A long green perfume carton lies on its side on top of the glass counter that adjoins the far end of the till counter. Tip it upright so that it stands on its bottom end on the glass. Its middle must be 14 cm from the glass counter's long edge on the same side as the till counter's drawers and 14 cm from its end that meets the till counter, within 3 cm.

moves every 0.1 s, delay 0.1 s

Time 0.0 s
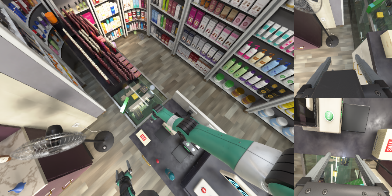C568 R519725296500600500426500433080e546621262 L457724209468588536574500567080e508631153

hold
R499500501500501501500
R495500504501506504500
R489498510501515509500
R482496520502527515500
R475490532503539523500
R472483548503551530500
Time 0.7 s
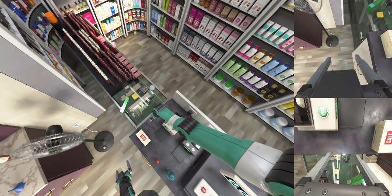C568 R516725299492600502417494444080e547621263 L457724209468588536574500567080e508631153

R475472564503563537500
R484459582502573544500
R502445597501581551500
R527433607500586557500
R557423610500589563500
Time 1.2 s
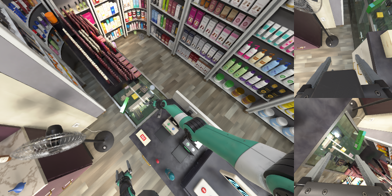C568 R507713325455584530418448524080e556624263 L457724209468588536574500567080e508631153

R589418604501590568500
R618418589503588573500
R641423568506584575500
R654434543509579575500
R655446517512573572500
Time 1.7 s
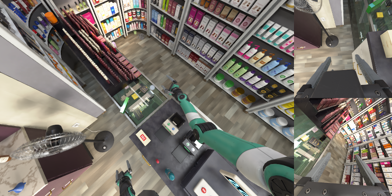C568 R542681365470541586550430551080e568627259 L457724210468588536574500567080e508631153

R647460495514566567500
R630472479516558559500
R610482471516549550500
R587490469515540541500
R563495473512530531500
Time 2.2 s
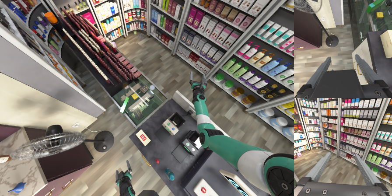C568 R599666366528524593595507469080e574629252 L457724209468588536574500567080e508631153

R540498480508520520500
R521499488504511510500
R509499495
hold
hold
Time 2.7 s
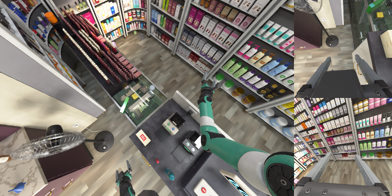C568 R616664359547525585576538447080e575630249 L457724209468588536574500567080e508631153

hold
hold
B500502505
B500505514
B500509525
B500513535
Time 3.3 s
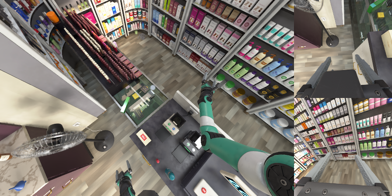C568 R616664359547525585576538447080e575630249 L457724209468588536574500567080e508631153

B501518545
B502522555
B503525563
B504527569
B505529574
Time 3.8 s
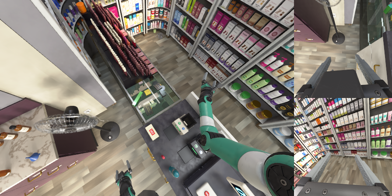C568 R616664359547525585576537447080e575630249 L457724209468588536574500567080e508631153

B507531578
B510532581
B512531582
B512531582
B511530580
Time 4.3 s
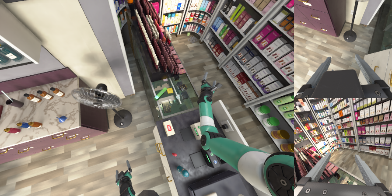C568 R616664359547525585576537447080e575630249 L456724210468588536574500567080e508631153

B511529576
B511527570
B510524564
B509521557
B508518548
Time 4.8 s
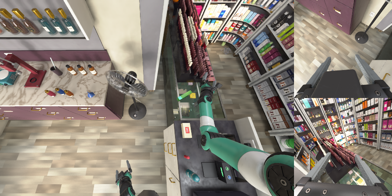C568 R616664359547525585576537447080e575630249 L456724210468588536574500567080e508631153

B506515538
B504511528
B503506517
hold
hold
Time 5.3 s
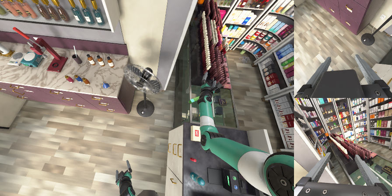C568 R616664358547525585576537447080e575630249 L456724209468588536574500567080e508631153

hold
hold
hold
R500501500 L500501500
R500504500e500504500 L500504500e500504500
R500508500e500508500 L500508500e500508500
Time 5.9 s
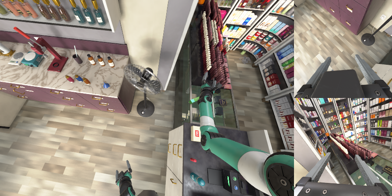C568 R616664359547525585576538447080e575630249 L457724209468588536574500567080e508631153

R500513500e500514500 L500513500e500514500
R500518500e500519500 L500518500e500518500
R500523500e500523500 L500523500e500523500
R500527500e500526501 L500527500e500526501
R500531500e500527502 L500531500e498528502
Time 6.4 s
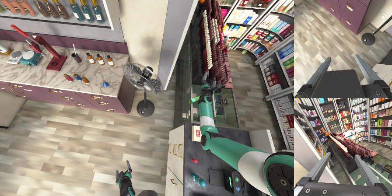C568 R616664358547525585576538447080e575630249 L457725209468588536574500567080e508631153

R500532500e500527502 L500532500e498528503
R500532500e500527502 L500531500e498528502
R500530500e500527501 L500529500e499528501
R500528500e500527501 L500527500e500528500
R500528500e500527500 L500527500e500527500
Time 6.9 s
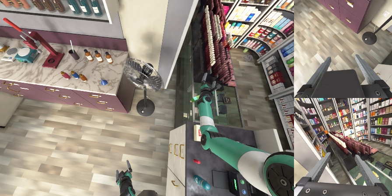C568 R616666358547525585576538447080e575630250 L457726209468588536574500567080e507631154

R500526500e500527500 L500526500e500527500
R500527500e500527500 L500527500e500527500
R500526500e500527500 L500526500e500527500
R500528500e500527501 L500528500e500527501
R500527500e500527500 L500527500e500527500
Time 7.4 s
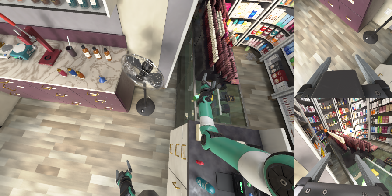C568 R616666358547525585576538447080e575631250 L457726209468588536574500567080e507632154

R500527500e500527500 L500527500e500527500
R500526500e500527500 L500526500e501527499
R500528500e500527500 L500527500e500527500
R500527500e500527500 L500527500e500527500
R500527500e500527500 L500527500e500527500
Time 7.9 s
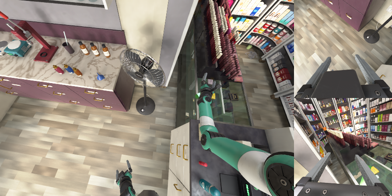C568 R616666358547525585576538447080e575630250 L457726209468588536574500567080e507631154

R500526500e500527500 L500526500e501527499
R500527500e500527500 L500527500e500527500
R500526500e500527500 L500526500e500527500
R500527500e500527501 L500527500e500527500
R500526500e500527500 L500526500e500527500
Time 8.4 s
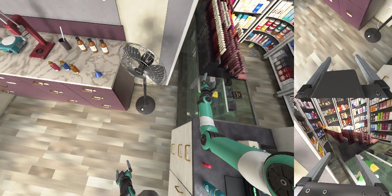C568 R616666358547525585576538447080e575630250 L457726209468588536574500567080e507631154

R500527500e500527500 L500527500e500527500
R500527500e500527500 L500527500e500527500
R500528500e500527501 L500528500e500527500
R500527500e500527500 L500527500e500527500
R500527500e500527500 L500527500e500527500
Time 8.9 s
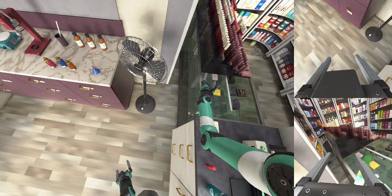C568 R616666358547525585576538447080e575630250 L457726209468588536574500567080e507631154

R500527500e500527500 L500527500e500527500
R500527500e500527500 L500527500e500527500
R500527500e500527500 L500527500e500527500
R500526500e500527500 L500526500e501527499
R500524500e500528499 L500524500e502527498
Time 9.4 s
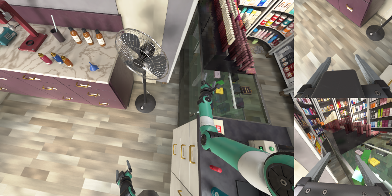C568 R616666358547525585576538447080e575630250 L457726209468588536574500567080e507631154

R500520500e499528498 L500520500e503526496
R500516500e500522498 L500515500e503520497
R500511500e500514499 L500510500e502513498
hold
R500502500 L500503500
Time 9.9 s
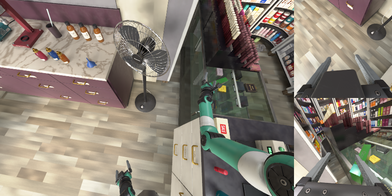C568 R616664359547525585576537447080e575630249 L457724209468588536574500567080e508631153

hold
hold
hold
R503501498496503501500
R505502496491507503500
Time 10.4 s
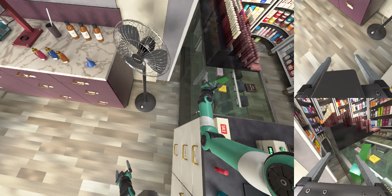C568 R616664358547525585576537447080e575630249 L457724209468588536574500567080e508631153

R507504495486510505500
R508507494482511506500
R508508493480512507500
R508509491479513507500
R508508491479513507500
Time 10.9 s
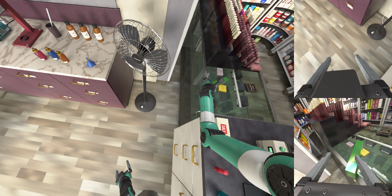C568 R620666356556545570564529429080e575629253 L457724209468588536574500567080e508631153

R508509491479514507497
R510510492479514507500
R511513493480514507487
R513518494480514507500
R516523495481513506495
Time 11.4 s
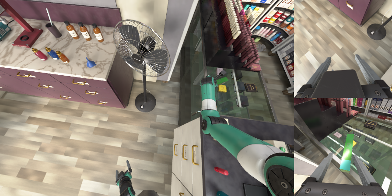C568 R624671353561567542547511412067e576624266 L457724209468588536574500567080e508631153

R517526498486509505500
R517527501
R514524502497502501500
R510519502
R505511502
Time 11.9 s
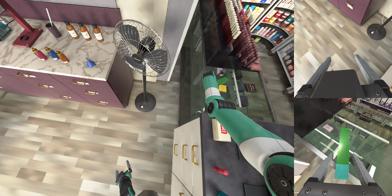C568 R631681353562575524537499407062e581611284 L457724209468588536574500567080e508631153

hold
hold
R500501500500500501460
R500501500500500501460
R500500500500500500460
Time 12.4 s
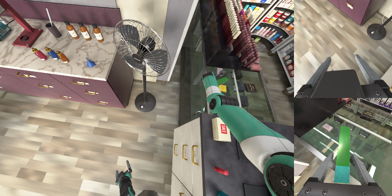C568 R631683353561575524537500407055e582609285 L457724209468588536574500567080e508631153

R500500500500500500460
R499500500500500500466
hold
R500500500
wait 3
R500496499497497499500
R501491498492494497500
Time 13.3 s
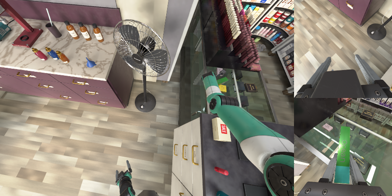C568 R631683353561575524537500407033e582609285 L457724209468588536574500567080e508631153

R502485496487490496500
R502481495484488495500
R503479493482486494500
R504479492481486494500
R505480490480485494500
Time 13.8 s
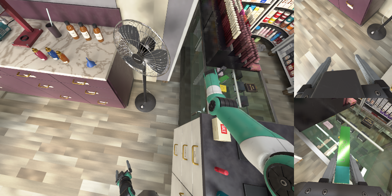C568 R632677351562576520549482414033e581611283 L457724209468588536574500567080e508631153

R506481489480486495500
R507482488480485495500
R507482487480485495500
R507483486480485496500
R508484485480486496500
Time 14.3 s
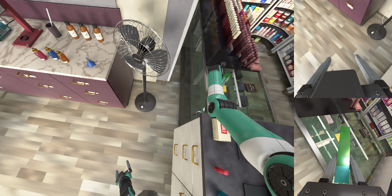C568 R634669347564576512563457435033e582612282 L457724209468588536574500567080e508631153

R508485485480486497500
R509486485479486497500
R509487484479486498500
R509488484479485498500
R509489484480485498500
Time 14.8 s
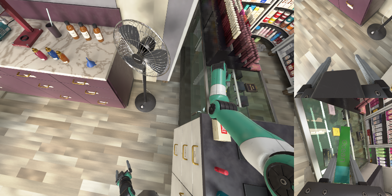C568 R637663341566575504571439465033e582613281 L457724209468588536574500567080e508631153

R509490484480485499500
R510490484479486499500
R510491484479486500500
R509492485479486500500
R509494484479486500500
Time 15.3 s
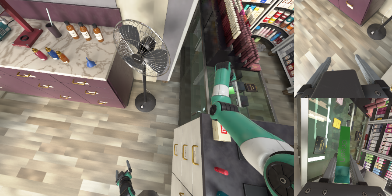C568 R641659334567574496574433499033e584614279 L457724209468588536574500567080e508631153

R509495485479486501500
R509495485479486501500
R509496487480486502500
R509497487480486502500
R508498488479487502500
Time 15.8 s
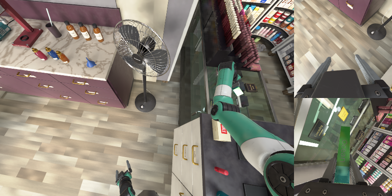C568 R645657328568572488571439534033e585614279 L457724209468588536574500567080e508631153

R508499489479487502500
R508499490479487503500
R507500492479486504500
R507501493479486504500
R506502494479487504500
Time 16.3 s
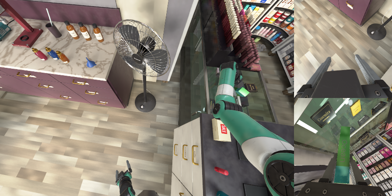C568 R648657323568570479564456563033e587613280 L457724209468588536574500567080e508631153

R505502495480487505500
R504502496480487506500
R504503498480487506500
R503503499481488506500
R502503501484490505500
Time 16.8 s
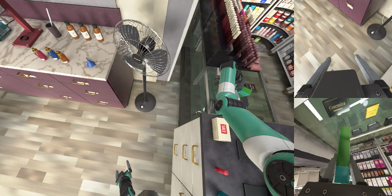C568 R650658321568568472552482584033e589609283 L457724209468588536574500567080e508631153

R502502501487492504500
hold
hold
hold
hold
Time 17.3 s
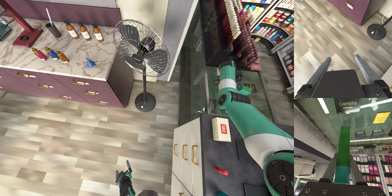C568 R651659321568566468543500590033e590605287 L457724209468588536574500567080e508631153

R500500501
R500502501
R500504501
R500506500
R500507500
